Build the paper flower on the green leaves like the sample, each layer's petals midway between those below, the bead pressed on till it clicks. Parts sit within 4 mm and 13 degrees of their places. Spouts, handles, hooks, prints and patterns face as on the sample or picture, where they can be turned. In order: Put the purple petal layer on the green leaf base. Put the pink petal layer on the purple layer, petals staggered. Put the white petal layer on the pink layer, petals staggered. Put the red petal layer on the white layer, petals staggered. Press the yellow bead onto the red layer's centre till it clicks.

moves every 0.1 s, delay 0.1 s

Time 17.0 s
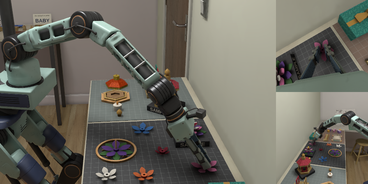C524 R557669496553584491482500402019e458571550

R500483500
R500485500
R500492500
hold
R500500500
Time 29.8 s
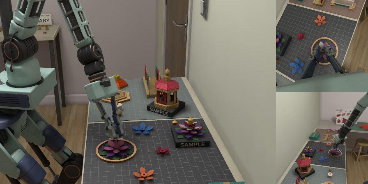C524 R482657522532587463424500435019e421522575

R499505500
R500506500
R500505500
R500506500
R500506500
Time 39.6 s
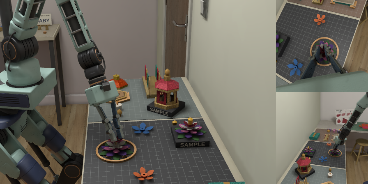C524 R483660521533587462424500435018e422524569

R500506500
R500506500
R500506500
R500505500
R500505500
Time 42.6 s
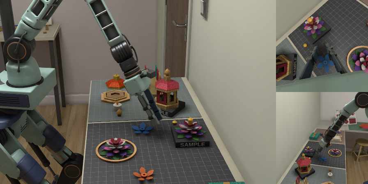C524 R521660553547587483466500406032e439531592

R533503526500489499500e514512507
R524505519500492499500e511510502
R517508513e510510501
R512510509e509509501
R506506505e505504499
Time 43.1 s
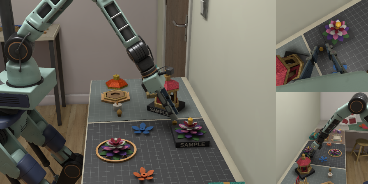C524 R537663566550586492484500401032e448540598

R501501501500500500500e501500498
hold
hold
R500503500
R500507500
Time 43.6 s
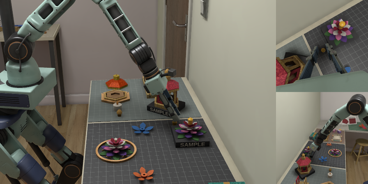C524 R538664567550586492484500401032e449540597

R500511499
R500511499
R500509500
R500507500
hold
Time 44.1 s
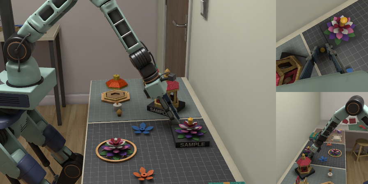C524 R538669567550586492484500401032e451542593

hold
hold
R500500501500500500468
hold
hold
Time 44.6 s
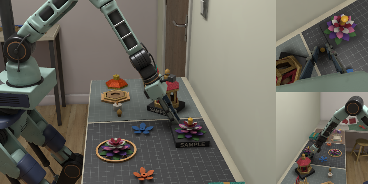C524 R538670567550586492484500401027e451542593

hold
hold
hold
R500499499
R500496499
R500491500
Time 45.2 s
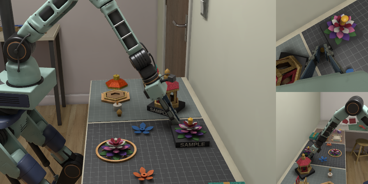C524 R538669567550586492484500401017e451542593

R499486500
R500483500
R500483500
R500488500
hold
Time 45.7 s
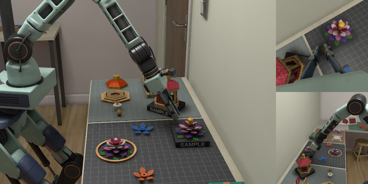C524 R538661567550586492484501401017e447539599

hold
hold
R494499495500502500500
R486498489500504500500
R475497481500506500500
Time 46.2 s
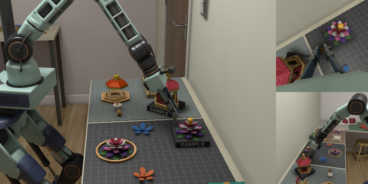C524 R536661566550586491482500402017e446537598

R467497475500508500500
R461496470500509500500
R458496468500510500500
R457496468500510501500
R458497469501510501500e475487475
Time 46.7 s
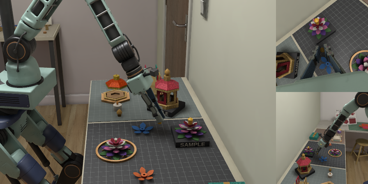C524 R519659552548586484468500405017e437530587

R461498471500510500500e481491486
R463498471500509500500e489493502
R462498471500509500500e492494508
R459496468500510500500
R461497471500510501500
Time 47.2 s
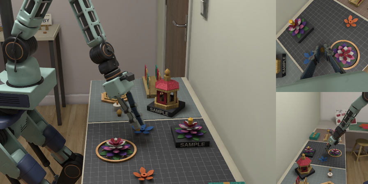C524 R499657535545586477452501412017e428524583

R466498475499509501500
R475500480499506501500
R482502486
R489502491
R495501497
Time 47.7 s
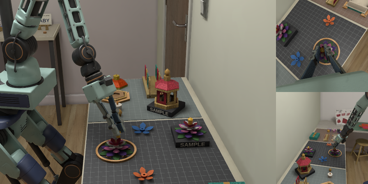C524 R483656522541587471441500419017e424523581

hold
hold
hold
R500502500
R500504500
R500505500
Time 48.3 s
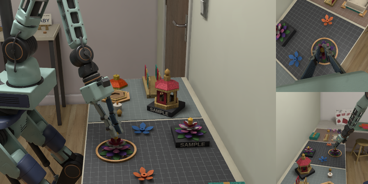C524 R482656522541587471441500419017e425523581

R500505500500500499500
R500505500
R500506500
R500506500
R500506500
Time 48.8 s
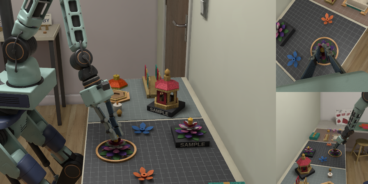C524 R482660522541586471441501419017e430526583

R500499500
hold
hold
hold
R500500500
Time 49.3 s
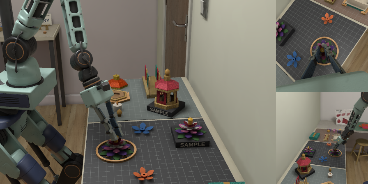C524 R482660522541586471441501419017e429525583

hold
hold
R500498500
R500496500
hold
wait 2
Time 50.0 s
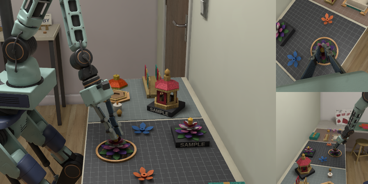C524 R482659522541586471441501419017e428525582

hold
R500501500
R500502500
R500503500
R500503500500500500510
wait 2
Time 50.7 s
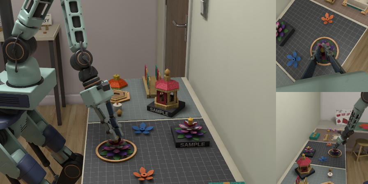C524 R482660522541586471441501419020e430525583

hold
R500499500500500500512
R500491500
R499483501500500500540
R497480502500500500540
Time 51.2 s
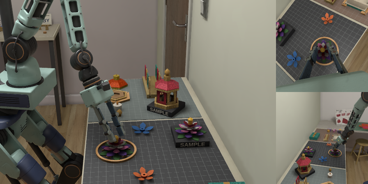C524 R482659522541586471441501419040e428524582

R496480504
R495480504
R495480504
R493482505500500501500
R491483507
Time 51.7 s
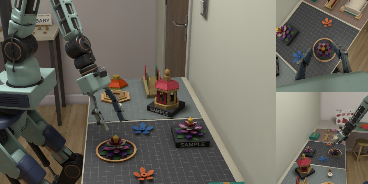C524 R480647523542586470441501419080e412518582

R489484508
R488483508
R489484508500500501500
R491488507
R494491504
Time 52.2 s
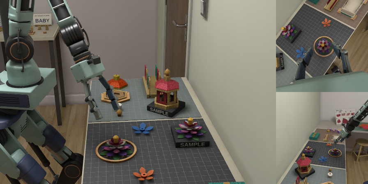C524 R473637528541586471442500419080e400514591

R495492503
R496495503
hold
hold
hold
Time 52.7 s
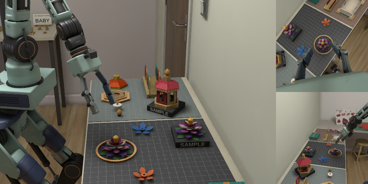C524 R471635529541587471442500419080e395513591

hold
hold
hold
hold
hold
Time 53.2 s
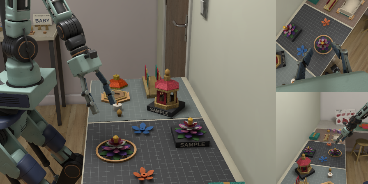C524 R472635529541587471442500419080e395513591

hold
hold
hold
hold
hold
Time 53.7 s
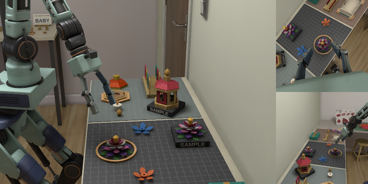C524 R472635529541587471442500419080e395513591

done
